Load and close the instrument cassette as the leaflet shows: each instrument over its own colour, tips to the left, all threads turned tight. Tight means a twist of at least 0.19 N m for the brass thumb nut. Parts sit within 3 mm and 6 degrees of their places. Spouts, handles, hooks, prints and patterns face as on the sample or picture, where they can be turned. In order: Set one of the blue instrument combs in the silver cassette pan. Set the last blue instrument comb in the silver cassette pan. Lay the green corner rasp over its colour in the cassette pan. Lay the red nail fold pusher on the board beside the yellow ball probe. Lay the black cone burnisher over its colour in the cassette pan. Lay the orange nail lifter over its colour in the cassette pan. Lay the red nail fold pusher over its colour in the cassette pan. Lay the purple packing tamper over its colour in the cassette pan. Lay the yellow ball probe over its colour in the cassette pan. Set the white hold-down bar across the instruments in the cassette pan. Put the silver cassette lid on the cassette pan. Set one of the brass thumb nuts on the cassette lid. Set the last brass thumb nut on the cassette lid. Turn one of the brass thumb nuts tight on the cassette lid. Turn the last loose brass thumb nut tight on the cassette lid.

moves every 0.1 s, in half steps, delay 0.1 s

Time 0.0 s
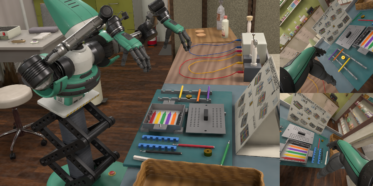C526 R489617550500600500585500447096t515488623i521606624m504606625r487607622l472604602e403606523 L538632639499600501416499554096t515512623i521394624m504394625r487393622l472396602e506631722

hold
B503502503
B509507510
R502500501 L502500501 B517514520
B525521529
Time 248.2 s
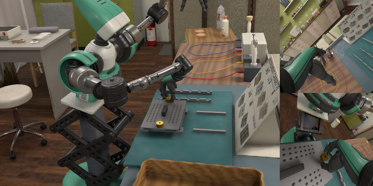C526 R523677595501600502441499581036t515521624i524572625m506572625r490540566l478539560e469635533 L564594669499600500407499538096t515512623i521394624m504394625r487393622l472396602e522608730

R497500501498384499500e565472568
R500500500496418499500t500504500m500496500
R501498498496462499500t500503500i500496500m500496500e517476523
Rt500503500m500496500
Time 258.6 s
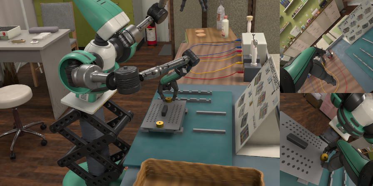C526 R523677595500600502404500527026t515524625i524566626m506565626r491540566l479539560e481630546 L564594669499600500407499538096t515512623i521394624m504394625r487393622l472396602e522608730

R501500498501592498500t500511498i499495498m500493498r499500498l500500498e453500447
R501500496500614500500t501518496i498491497m499490497r499500497l500500497
R503500497500618500500t502523493i498488496m499488495l501500497e424496434
R503500497500618500500r500500497l501501497
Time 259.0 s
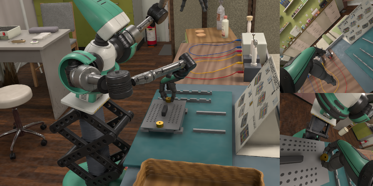C526 R523677595501600500437500578022t515527624i524565625m506564625r490540564l479539558e474631537 L564594669499600500407499538096t515512623i521394624m504394625r487393622l472396602e522608730

R501500496501620498500i498487496m500487495r500500497e407486441
R501500496501620498500l500500498
R501500496501618498500r500500497l500500498
R499500496503610499500e423472472
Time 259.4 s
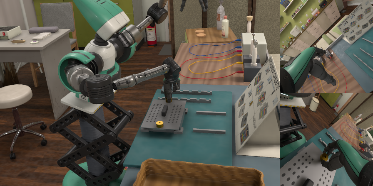C526 R524677595501600499513501599021t516528624i525565625m506563625r490540561l479540555e457628526 L564594669499600500407499538096t515512623i521394624m504394625r487393622l472396602e522608730

R499500496501604498500r500501497l500501498e441452487
R499500497501598498500
R499500497501594498500
R499500497501592498500t500521493r500501498l500501498
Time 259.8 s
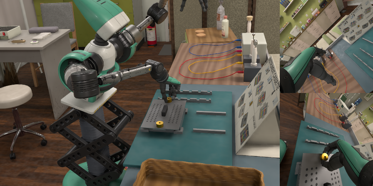C526 R523677595501600500574500567021t516527624i525565625m506563625r490541558l478540553e445621522 L564594669499600500407499538096t515512623i521394624m504394625r487393622l472396602e522608730

R499500497500594500500e516488508
R499500497500598500500e540498514
R499500497500606500500r500502499
R498500499500612500500
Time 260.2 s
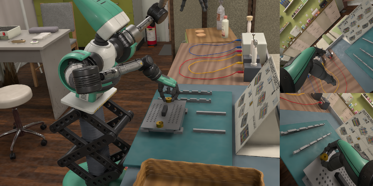C526 R523678594500600499600500508021t516527624i525565625m506563625r490542556l478541551e447618524 L564594669499600500407499538096t515512623i521394624m504394625r487393622l472396602e522608730

R500500500500616500500e597462567
R498500499500618500500t500518495i498490497m500490496
R498500499498620499500t500508498i499496499m500496498e594476581
R498500499497614501500t501500500i500501500m500501500e580480580
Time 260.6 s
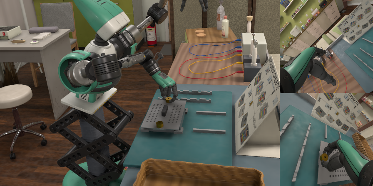C526 R523678594500600500575500434021t516526624i525564625m506562625r490543556l478541551e464612535 L564594669499600500407499538096t515512623i521394624m504394625r487393622l472396602e522608730

R500500500497546501500t501500500i500502500m500502500e529472542
R501500498499458502500t501500500i500503500m500502500
R499498496502400501500t501499500i500503500m500502500
R499500497502384501500t500497500i500505500m500505500r500499501
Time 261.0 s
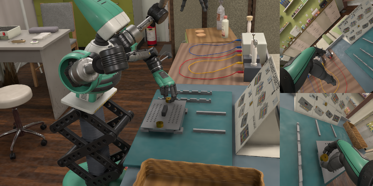C526 R523678594499600499566500425026t516524624i525566625m506565625r490543556l478541551e470608542 L564594669499600500407499538096t515512623i521394624m504394625r487393622l472396602e522608730

R501500498500380500500t499495500i500505500m500507500r500498503l500499501
R502500501500380500500t498496500i499504500m500506500r500498507l501498505e405540434
R500500500501386498500t499499500r500500505l500499504
R500498500503394499500t499501500r500499503l501499506
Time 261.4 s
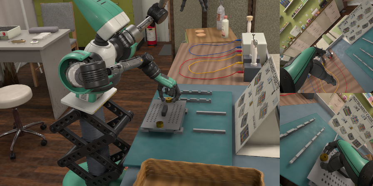C526 R523678594499600498600501496037t516520624i524572625m506572625r490541560l478540554e453615527 L564594669499600500407499538096t515512623i521394624m504394625r487393622l472396602e522608730

R500498500503400499500r500500502
R502498501503404499500l501499504
R502498501503406499500r500500502l500500502
R502500501502402501500r500500502
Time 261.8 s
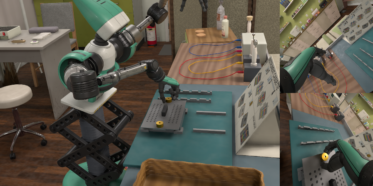C526 R523678594500600498580501560036t515521624i524572625m506572625r490541563l479539559e444622522 L564594669499600500407499538096t515512623i521394624m504394625r487393622l472396602e522608730

R502498501502396501500
R501500503502390501500r500500502
R501500503503386499500r500499501
R499500502503382499500
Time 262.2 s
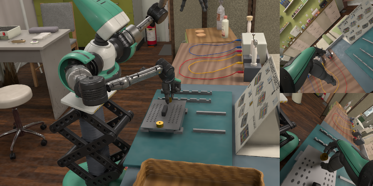C526 R523677595501600500520500598036t515521624i524572625m506572625r490541566l479539560e451629523 L564594669499600500407499538096t515512623i521394624m504394625r487393622l472396602e522608730

R499498502500380500500e589518549
R499500502498382499500
R499500502498382499500t500501500i500499500m500499500e586498567
R499500502498382499500t500505500i500495500m500495500
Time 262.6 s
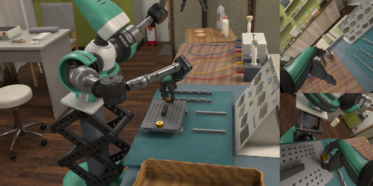C526 R523677595502600502443500582036t515521624i524572625m506572625r490540566l479539560e468633532 L564594669499600501407499538096t515512623i521394624m504394625r487393622l472396602e522608730

R499498502498384499500t500505500e565484568
R499500502497414501500t500505500i500495500m500495500
R500498500497458501500t500499500i500495500m500495500
Rt500499500i500495500m500495500
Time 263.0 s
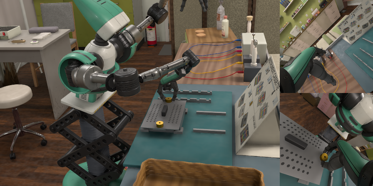C526 R523677596500600502404499528026t515525625i524567625m506567625r490540566l479539560e481632545 L564594669499600500407499538096t515512623i521394624m504394625r487393622l472396602e522608730

Ri499500500m500495500
Rt500507499i499497499m500498499
R501502498498514499500t501516496i499493498m500494497r500500498l500500498e494492494
R501502498498552499500t501520494i499490497m500492496r500500497l501500497
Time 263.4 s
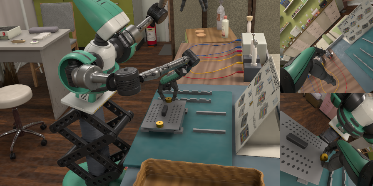C526 R523677596500600502404500527024t515526624i523566625m506564626r490540566l479539559e481632545 L564594669499600500407499538096t515512623i521394624m504394625r487393622l472396602e522608730

R501500496498592499500t501516496i499491498e452498449
R501500496500612500500t502517495i498490497m499491496r500500497l501501497
R501500496501618498500t503519494i498489497m499490496r500500497e423496432
R499500496501620498500t503521493i498488496m499489495l500500498
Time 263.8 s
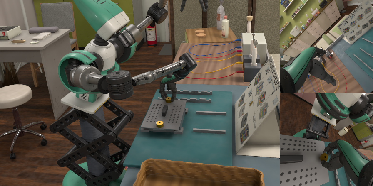C526 R524677595501600500436500577022t514527624i524565625m506564625r491540562l479540556e474631537 L564594669499600500407499538096t515512623i521394624m504394625r487393622l472396602e522608730

R499500496501620498500r500500497l500500498e405488438
R499500496503620499500t503520494l500500498
R499500496503618499500m500490496r500501497l500501498e414476463
R499500497501612498500
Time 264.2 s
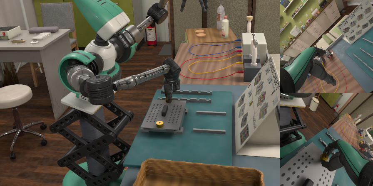C526 R524677595501600500513500599021t515528624i523566625m506564625r491540559l479540553e457629526 L564594669499600500407499538096t515512623i521394624m504394625r487393622l472396602e522608730

R499500497501606498500
R499500497501600498500r499501499l500501499
R499498497501596498500e476460502
R499500497500594500500
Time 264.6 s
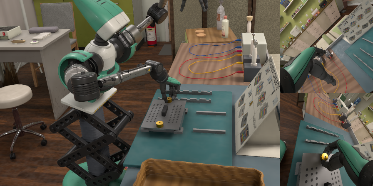C526 R524678594501600499575500566021t515528624i524566625m506563625r490541557l479541552e444623522 L564594669499600500407499538096t515512623i521394624m504394625r487393622l472396602e522608730

R498500499500594500500r500501499e518482509
R498500499500598500500
R498500499501606498500
R500498500501614498500e584464549
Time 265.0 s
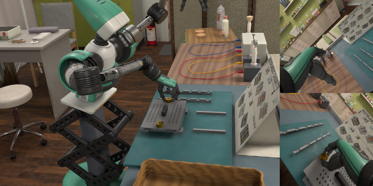C526 R523678594500600499600500506021t516528624i524566625m506563625r490542556l478542551e447619524 L564594669499600500407499538096t515512623i521394624m504394625r487393622l472396602e522608730

R500498500500618500500
R500498500500618500500t501517495i499490497m500493497r500501500e595456579
R500498500500618500500t501507498i500497499m500497499e590462588
R500498500498610499500t501500500i500501500m500501500r500499500e573466581
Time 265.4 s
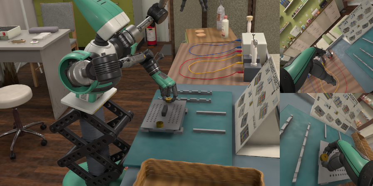C526 R523678594500600500574500432022t513527624i524565625m506563625r490542556l478542551e464612535 L564594669499600500407499538096t515512623i521394624m504394625r487393622l472396602e522608730

R500498500499538502500t503500500i499503500m500501500r500499500
R500500500499452502500t504499500i499504500m500502500e469496474
R501500498501398503500t504499500i500503500m500503500
R501500498500384500500t503496500i500505500m500507500r500500501l500500501e412518426
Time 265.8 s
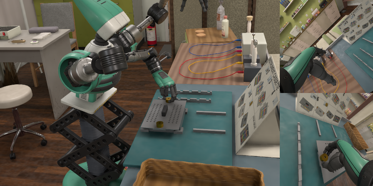C526 R523678594500600499568500426027t514524624i523568625m506565625r490542556l478542551e470608542 L564594669499600500407499538096t515512623i521394624m504394625r487393622l472396602e522608730

R500500500500382500500m500506500r500500503
R500500500500382500500t500497500r500499503l501498505
R500500500502388501500t500499500r500499507l500499504e416540449
R500498500502396501500m500501500l500499502
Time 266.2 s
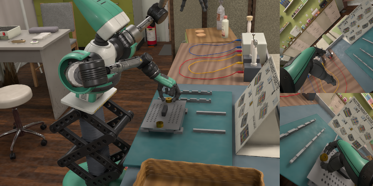C526 R523678594500600498600500498036t516521624i523572625m506571625r490541559l479540555e452614528 L564594669499600500407499538096t515512623i521394624m504394625r487393622l472396602e522608730

R502498501503402499500l500500502
R502498501503406499500r500500502
R502500501502408501500r500500502
R501498503502404501500l500500502e527564497
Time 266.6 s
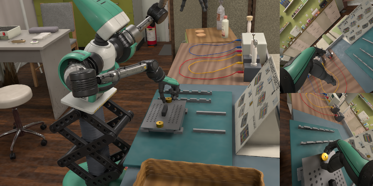C526 R523677594501600498579500561036t516521624i523572625m506572625r490540565l478540557e444620522 L564594669499600500407499538096t515512623i521394624m504394625r487393622l472396602e522608730

R501500503502398501500e542578500
R500502500502392501500
R501500503502386501500t499501500
R501496503502382501500l501499501e589518543
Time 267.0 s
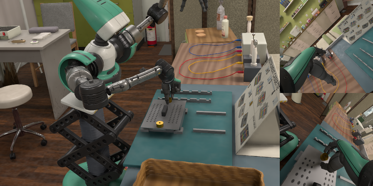C526 R523677595502600500521500598036t516521624i523572625m506572625r490540566l478540559e451632523 L564594668499600501407499538096t515512623i521394624m504394625r487393622l472396602e522609730

R499498504500380500500
R499500502498382499500e592502563
R499502502498382499500e584490567
R497500501497382501500t500504500i500497500m500496500
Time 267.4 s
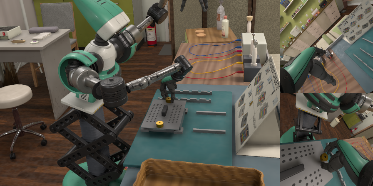C526 R524677595502600502443499582035t515521624i523572625m506572625r490540566l479539560e468635532 L564594669499600500407499538096t515512623i521394624m504394625r487393622l472396602e522608730

R497500501497384501500e565476568
R500498500498414499500t500504500i500497500m500496500e543466552
R501498498496458499500t500499500i500497500m500496500
R499500497i500497500m500496500
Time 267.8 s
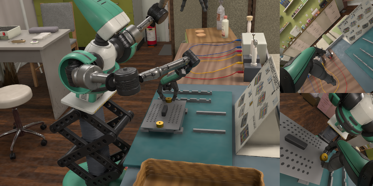C526 R523677596500600503404499528028t515525624i523569625m506568625r490540566l479539560e480631544 L564594669499600500407499538096t515512623i521394624m504394625r487393622l472396602e522608730

Ri500497500m500496500
Ri500497500m500496500
Ri500497500m500501500
Rt500503500i500501500m500499500
R500500500500500500500t501509498i500498499m500496498r500500498l500500498
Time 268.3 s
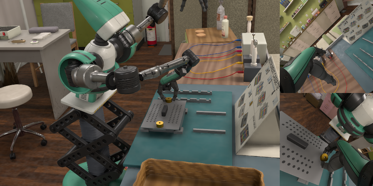C526 R523677595501600501404500527027t515523624i524566625m506565625r490540566l479539560e481630545 L564594669499600500407499538096t515512623i521394624m504394625r487393622l472396602e522608730

Rt501517496i499493498m500492497r500500497l500500497
R500500500500516500500t502521494i499490497m499489496
R501500498500556500500r500500497l501500497
R501500498500594500500t503520494i499490497m499489496r500500497e449500446
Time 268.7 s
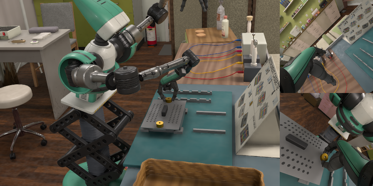C526 R523677595501600501406500534022t514527624i524565625m506564625r490540563l479539557e481630545 L564594669499600500407499538096t515512623i521394624m504394625r487393622l472396602e522608730

R501500498500614500500m500489496l501501498
R503498499501608498500t507520494r500500497l500500498
R502498501501580498500m500487495l500500498e442498454
R500500500500496500500
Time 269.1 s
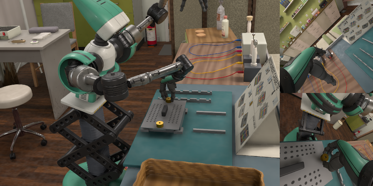C526 R523677595501600500451500587021t509528623i525563624m507565625r491540560l479539554e470631534 L564594668499600500407499538096t515512623i521394624m504394625r487393622l472396602e522608730

Rt513520494r499501498l500501498
hold
hold
R498500499t510521494i497492498r500501498l500501499
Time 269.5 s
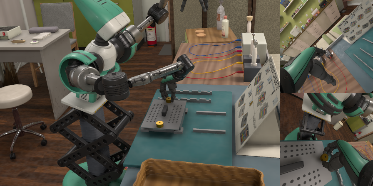C526 R523677595501600501443500582021t512527624i525563624m507564625r490541558l479540552e470631534 L565594669499600500407499538096t515512623i521394624m504394625r487393622l472396602e522608730

Rt511522493
R500500500500506500500t511526491i497489497m498485494r500501499l500501499
R500500500501514498500r500502499
R500500500501520498500t512527490m499485493
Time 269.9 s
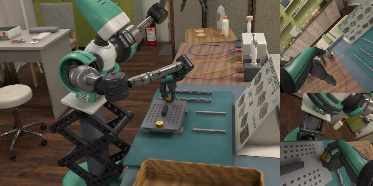C526 R523677595501600501445500583021t512527624i524563625m506564625r490542556l478541551e470631534 L564594669499600500407499538096t515512623i521394624m504394625r487393622l472396602e522608730

R500500500500500500500
Ri498489496
Rt514526490
hold
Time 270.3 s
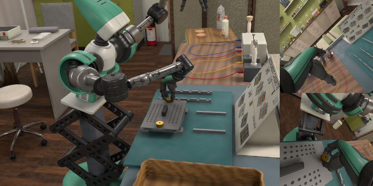C526 R523677595501600501445500584021t512527624i524563625m506564625r490543556l478542551e470631534 L564594669499600500407499538096t515512623i521394624m504394625r487393622l472396602e522608730

hold
Rt511524492m499487494
Rt505511498i499495499m500494498
Rt500499500i500501500m501500500
Rm500501500
Rt501499500i500502500m500501500
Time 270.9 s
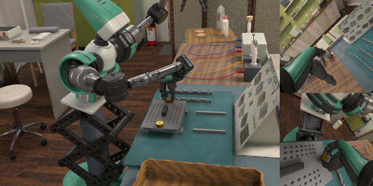C526 R523677595501600501445500584024t511525624i524564625m507565625r490543556l478542551e470631534 L564594669499600500407499538096t515512623i521394624m504394625r487393622l472396602e522608730

Rt502499500i500503500m500502500
Rt502497500i500504500m500504500
Rt502495500i500507500m500507499r500498504l500499504
Rt502497501i500505501m500505500l500499503
Rr500498507l501498505
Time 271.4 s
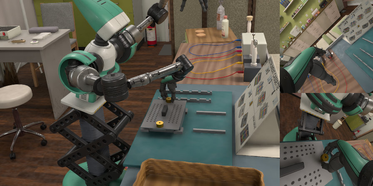C526 R523677595501600501446500584034t513521624i524571625m506571625r490542558l478541553e469631533 L564594669499600500407499538096t515512623i521394624m504394625r487393622l472396602e522608730

Rr500500504l500500503
Rr500500504l500500503
Ri499500500l500500503
Rr500500502l500500502
hold
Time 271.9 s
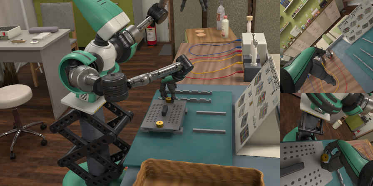C526 R523677595501600501446500584036t514521625i524572626m507573625r490541564l478540558e469631533 L564594669499600500407499538096t515512623i521394624m504394625r487393622l472396602e522608730

Rr500499501l501500501
R498494499t501500500r500499501
R498482499
R498466499l500499501
R498446499
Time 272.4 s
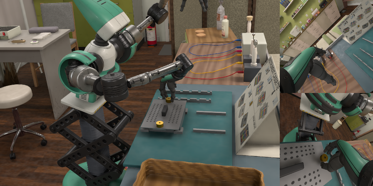C526 R523675595501600501446500584036t515521625i523572626m507573625r490540566l479540559e469631533 L564594669499600500407499538096t515512623i521394624m504394625r487393622l472396602e522608730

R494428498t500497500i500503500m500503500e497468503
R487412495t500491500i500509500m500509500e491458501
R477404492t500489500i500511500m500511500e482460496
R468402488e481462495
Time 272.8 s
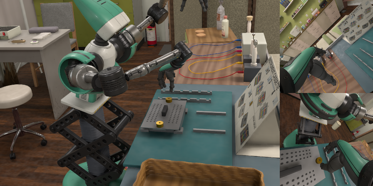C526 R521660594501600501446500584047t515516625i523578626m507578625r490540566l479539560e468625534 L564594669499600500407499538096t515512623i521394624m504394625r487393622l472396602e522608730

R465408485
R472430488
R482456491
R493478495
